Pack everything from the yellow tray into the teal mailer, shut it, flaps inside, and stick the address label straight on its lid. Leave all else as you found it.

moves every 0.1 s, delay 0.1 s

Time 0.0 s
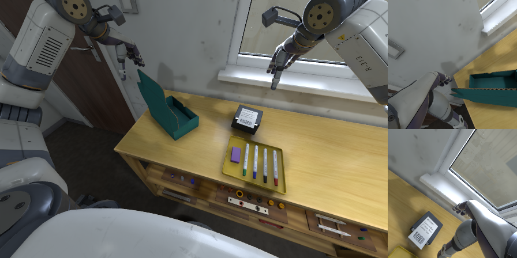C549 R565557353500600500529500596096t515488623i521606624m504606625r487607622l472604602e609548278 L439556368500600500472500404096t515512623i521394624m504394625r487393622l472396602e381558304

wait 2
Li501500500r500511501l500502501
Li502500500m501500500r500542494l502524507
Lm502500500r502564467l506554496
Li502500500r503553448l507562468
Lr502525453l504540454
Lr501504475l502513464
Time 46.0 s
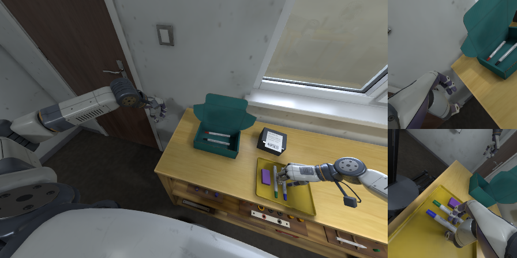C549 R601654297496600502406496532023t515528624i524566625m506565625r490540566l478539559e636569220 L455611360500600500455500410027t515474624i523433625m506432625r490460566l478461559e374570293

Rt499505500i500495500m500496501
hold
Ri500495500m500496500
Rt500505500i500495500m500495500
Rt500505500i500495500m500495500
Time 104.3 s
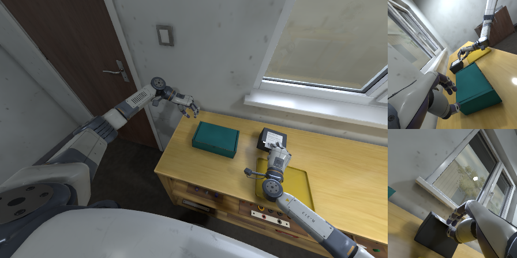C549 R595639334540550577523414545006t515536625i523556626m506558625r490540566l479539559e613614218 L493621374537593492409538519026t515474625i524433626m506433625r490459566l479461559e412589317

Rt500505500i500498499m500495500
R500500500i500499499m500495500
Rt500507498i499493498m500498499
Rt501516495i498490497m499496497r500500498l500500498
R500502501500500500500t502523490i497487495m499492495r500500497
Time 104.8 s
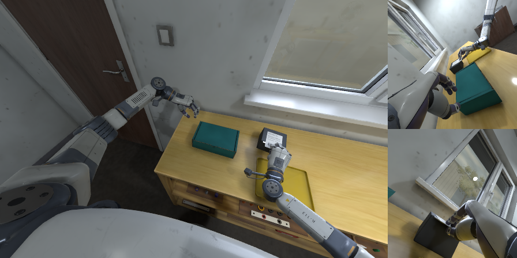C549 R595639334540550577523413544001t515538626i524553627m506554626r490540566l479539559e613614218 L493621374537593492409538519026t515474625i524433626m506433625r490459566l479461559e412589317

Rt503524490i496486494m499491495l501500497
Rt503521491i496485494r500500497
Rt502519492r500500497l501501498
Rm500491495l500500498
Rr500500497l500500498
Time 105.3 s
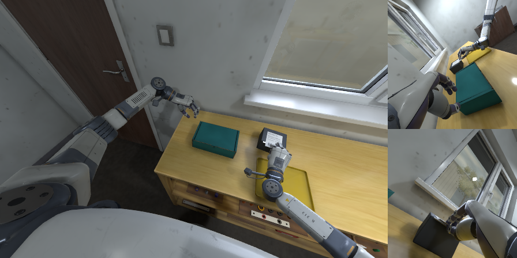C549 R596638335540549577523413544000t515542624i524553627m506554625r490540561l479540556e613614218 L493621374537593492409538519026t515474625i524433626m506433625r490459566l479461559e412589318

Rl500500498
hold
Rr500501497l500501498e494507494
Re486513488
Re481517485
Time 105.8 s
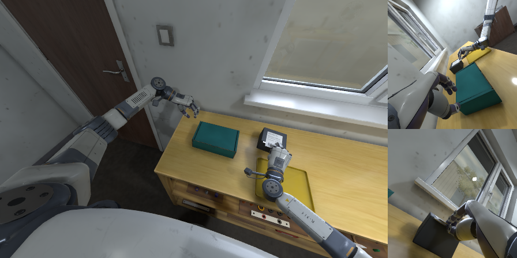C549 R596638335540549577523413543000t515542624i524553627m507554625r491540558l479540553e612614218 L493621374537593492409538519026t515474625i524433626m506433625r490459566l479461559e412589318

Rr499501499l500501499e479518485
Re477518485
R499503500e476517486
R499499499i496485494r500502499e483512489
R498493497
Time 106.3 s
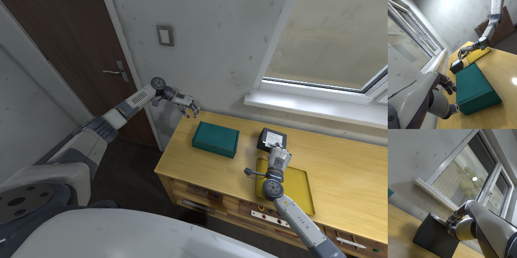C549 R596638334540549577523413544000t515542624i524553627m507554624r490542556l478542551e602623210 L493621374537593492409538519026t515474625i524433626m506433625r490459566l479461559e412589318

R497487495
R495481492
R495476490
R494472489499500501500
R491468486495500503500
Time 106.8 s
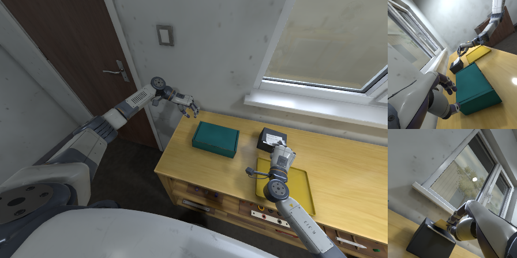C549 R594630331540550577523414545000t515542624i524551626m507553624r490543556l478542551e601623207 L493620374537593492409538519026t515474625i524433626m506433625r490459566l479461559e412589318

R487464483492498504500e516486494
R480468487492492503500
R475477498496485502500
R473488508500481501500
R474494513503480500500
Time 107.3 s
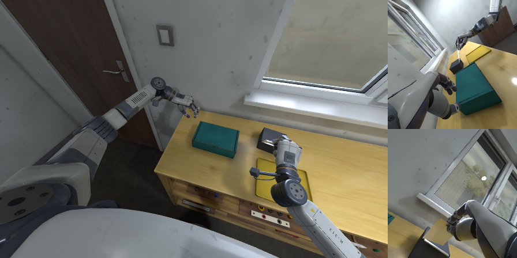C549 R584616327527559576520419555000t515542624i524551626m507553624r490543556l478542551e608617205 L493621374537593492409538519026t515474625i524433626m506433625r490459566l479461559e412589318

R476497514503479499500t504519492
R478497514503479499500
R479498513502479500500e512489509
R480499513502479500500e509491510
R482499512501479500500e507493510
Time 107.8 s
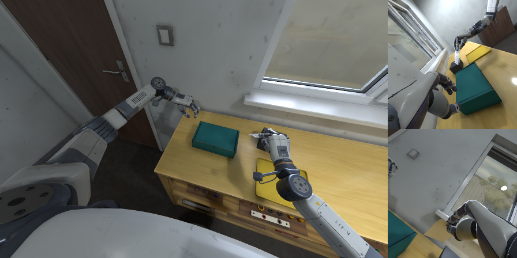C549 R571614333500555583500417555000t515542624i524551626m507553624r490543556l478542551e614612208 L493621374537593492409538519026t515474625i524433626m506433625r490459566l479461559e412589317

R482500512501479501500e504497511
R483499512501479501500e501500513
R483500512500479500500e498503516
R484500512500479500500
R484499512500479500500
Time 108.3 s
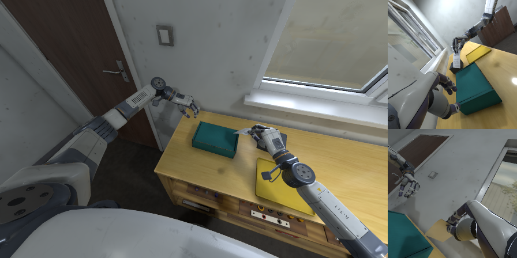C549 R561614339470555578480416551000t515542624i524551626m507553624r490543556l478542551e615611214 L493621374537593492409538519026t515474625i524433626m506433625r490459566l479461559e412589317

R483499512500479500500
R483500512500480500500e492505528
R482500513500480500500
R482500513500479500500
R480501514501479501500
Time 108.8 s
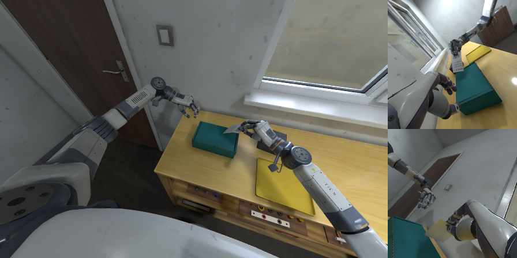C549 R552614345445554563464416541000t515542624i524551626m507553624r490543556l478542551e612613227 L493621374537593492409538519026t515474625i524433626m506433625r490459566l479461559e412589317

R479502515501479501500
R477503516501480501500
R476504517502480501500
R473505518502480502500
R473505518502480502500
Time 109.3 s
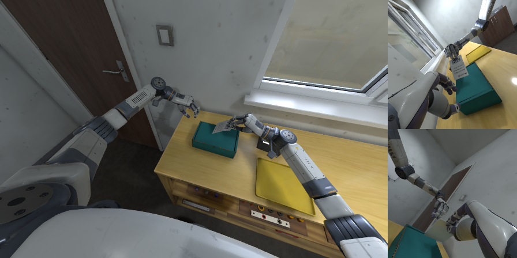C549 R540615352425552541454414524000t515542624i524551626m507553624r490543556l478542551e604613247 L493621374537593492409538519026t515474625i524433626m506433625r490459566l479461559e412589317

R481503512502486501500
R491501506
hold
hold
hold
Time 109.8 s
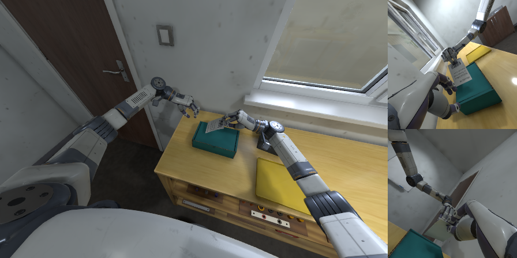C549 R533616356418550530452413514000t515542624i524551626m507553624r490543556l478542551e595611262 L493621374537593492409538519026t515474625i524433626m506433625r490459566l479461559e412589317

R499509500496503501500
R498517499493505502500 L502501499500500501500
R499520497492505502500 L514504491502501507500
R503518497494504502500 L529508482504503514500
R507516497 L537511478504504518500
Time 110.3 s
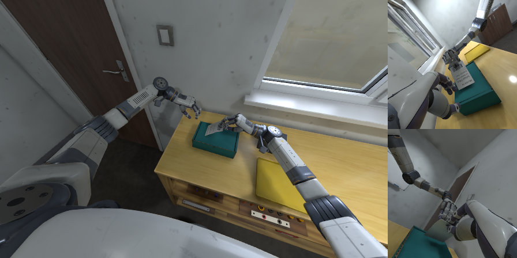C549 R533622355419551530455414524000t515542624i524551626m507553624r490543556l478542551e595613259 L497622372531595494407532520026t515474625i524433626m506433625r490459566l479461559e413589318

R510516497 L539514478504504518500
R511515497 L538521479504503515500
R510517497 L536528480503502512500
R508517497 L526528487
R506516498 L515524494e512506500
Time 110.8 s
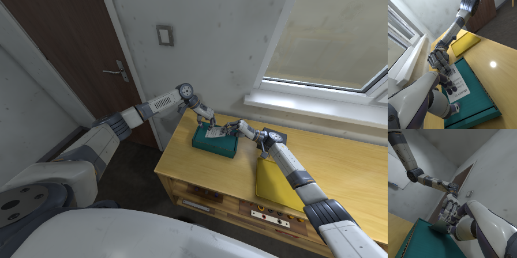C549 R537630354419550530456414526000t515542624i524551626m507553624r490543556l478542551e594615257 L514632362505600498404506526026t515474625i524433626m506433625r490459566l479461559e424588322

R503511498 L506520498500500500500
Rt505519492i497488495m498491496 L502517499
L501510499
L500511499t500499500
R501501502499500500500
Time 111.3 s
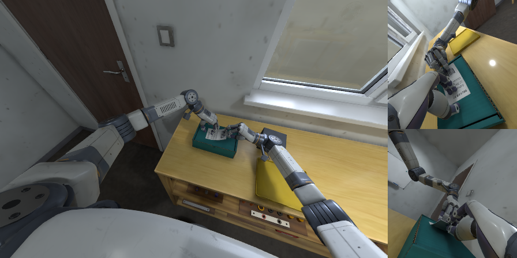C549 R539634353419550530456414526000t516542624i526550626m506553625r490543556l478542551e594616258 L517638362505600499404505526027t514475624i524433626m506433625r490459566l479461559e428590323

hold
hold
Rt502510497i497495498m500495498 Lt500498500
Rt499500500i499500500m500499500
Rt500498500i500502501m500502500
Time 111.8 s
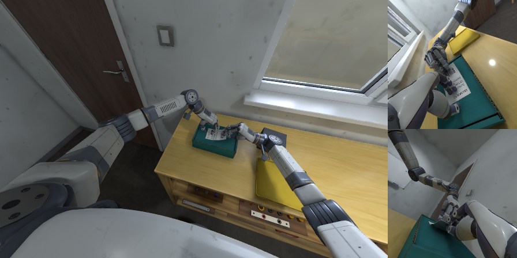C549 R539634353419551530456414526000t516541624i526550626m505553625r490543556l478542551e594615257 L517638362504600499404504526027t515475624i524433626m506433625r490459566l479461559e428590323

Rt500496500i500504501m500505500
Rt500490500i500514499m500511500r500499502l500499501 Lt501498500
Rt500488499i499512499m500509500r500497503l500498504 Lt501497500
Rt500489499m501504500r500499505l500499503
Rt500493499i499503499r500499503l501499506
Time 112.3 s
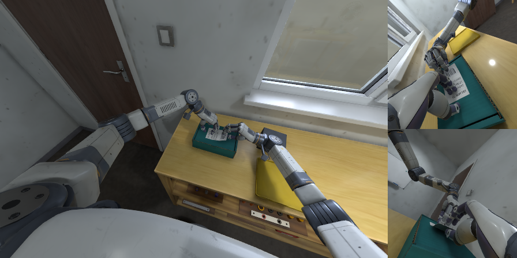C549 R539634353419551530456414526017t515531624i525562625m505563625r490541558l478540554e594615257 L517638362504600499404504526026t515474624i524433626m506433625r490459566l479461559e428590323

Rt500496500i499500500r500501505l501499504 L500510499
Rr500499505l501499504
Rt500500501r500499505l500500502
Rt500502500
Rt500503500
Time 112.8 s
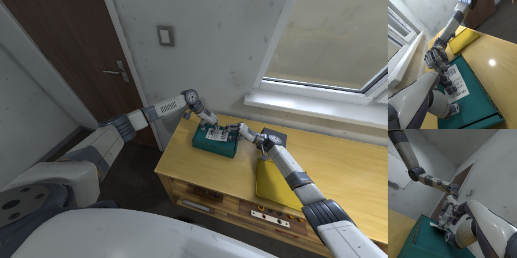C549 R539634353419550530456414526022t515525624i524563625m506562625r490540565l479539559e594615257 L517638362504600499404504526026t515474624i524433626m506433625r490459566l479461559e428590323

Rt500503500
Rt500503500
R501502502
R501502503t500502500
R501502503 Lt500497501
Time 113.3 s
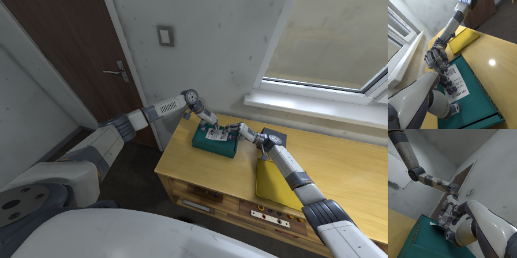C549 R539634353419551530456414526018t515529624i524563625m506562625r490540566l478539559e594615257 L517638362504600499404504526026t515474624i524433626m506433625r490459566l479461559e428590323

hold
hold
Lt501496500
Rt498501500
R504501501 Lt501496499
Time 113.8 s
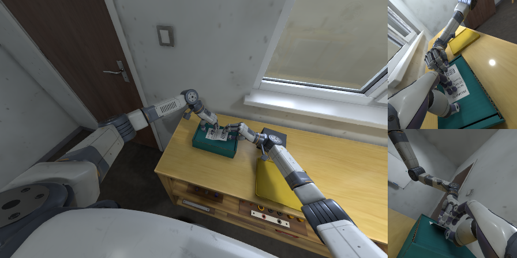C549 R539634354419551530456414526017t516530624i524563625m506562625r490540566l478539559e594615258 L517638362504600499404504526026t515474625i524433626m506433625r490459566l479461559e428590323

R506501500
R508501499
R508501498t499499500
R510500498
R513499498 Lt500498500
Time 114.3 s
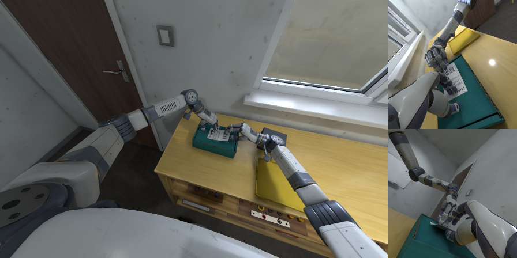C549 R542634352419551530456414526017t514531624i524563625m506562625r490540566l478539559e595615257 L517638362504600499404504526025t515473625i524433626m506433625r490459566l479461559e428590323

R518498496t501500500 Lt500498499
R520497495t501500500
R514498496
Lt500499500
hold
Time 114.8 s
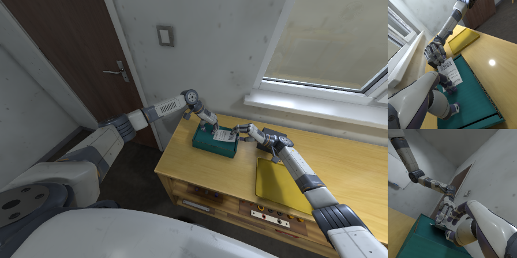C549 R549632350419551530456414526018t515530624i524563625m506562625r490540566l478539559e599614254 L517638362504600499404504526026t515474624i524433626m506433625r490459566l479461559e428590323

hold
R501501502
hold
L500508499t500496501i500506500m500504501
L500501499t500497501
L500494500t500496500i500506499m500505500
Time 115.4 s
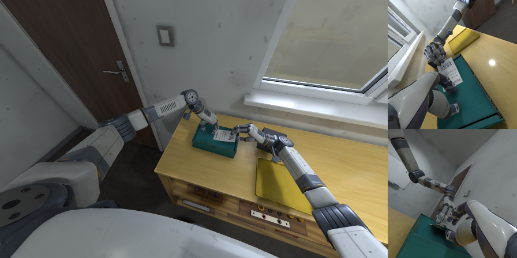C549 R549632350419551530456414526018t515530624i524563625m506562625r490540566l478539559e599614254 L517638362504600499404504526023t515473624i524436626m506435625r490459566l479461559e428590323

L500489501499500496500t501494500i500506500m500506500
R499500500 L499485501498500492500t500494500i500505500m500506500
R494499501 L497489501497500489500i500505500m500505500
R488500504500499500500 L497495501497500488500t500495500i500506500m500506500
R486501507 L498499502498500492500t500495500i500506500m500506500
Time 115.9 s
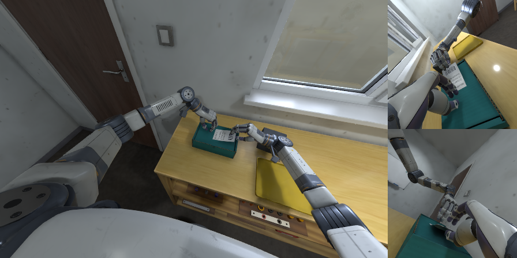C549 R548632350419550530456414526018t515530624i524563625m506562625r490540566l478539559e598614254 L516633362515599496405515526007t515466625i524444625m506443626r490459566l479461559e425591322

R486502507500499500500 Lt500495500m500506500
R487502506500499500500 Lt500495500
R487502505 Lt500496499m500501499
R487502505500499500500 Lt501494498i499503499m500503498r500500499
R488503505500499500500 Lt501489496i498506498m499506497r500500497l500499498
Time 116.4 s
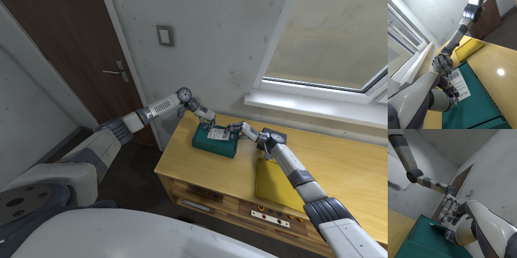C549 R541633353418550528456414525018t515530624i524563625m506562625r490540566l478539559e594614258 L516633362520598495406520526000t515460625i524449626m507449625r490459566l479461559e424593320

R492502504 Lt502484494i497509497m499508496l501500497
R497502502500499500500 Lt501492497i499504498m499504498r500500497l501499497
L500501501t500498499i500502499m500501499r500500497l501499498
Li500501499r500500497l500500498
Lt501496499m500501500l500500498
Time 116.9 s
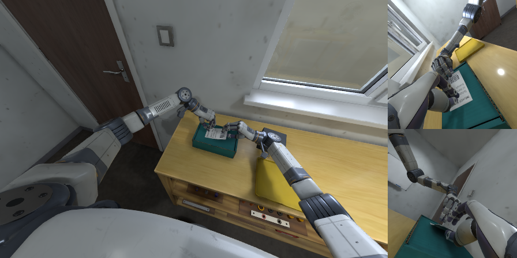C549 R538633355418550527455414524018t515530624i524563625m506562625r490540566l478539559e592614261 L516632362520598495406520526000t515460624i523452625m506451624r490459562l479460556e425593321

Lr500499498
hold
L501503503t500496498i500499500r500499500
Ll500500501
hold
hold
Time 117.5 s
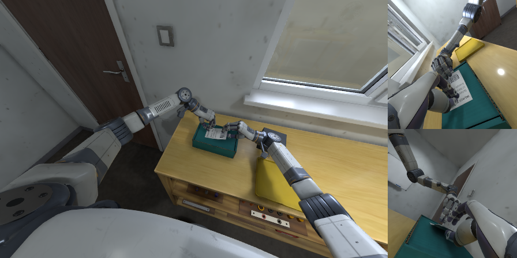C549 R538633355418550527455414524018t515530624i524563625m506562625r490540566l478539559e592614261 L517633362520598495406520526000t514460624i523453625m506451625r490459560l479460555e425593321

L505510501t501496499i501498500
L507518501
L506521500
L503516501
L505510500t500496499
Rt500501500 L510510497t500491497i500501499m500504498
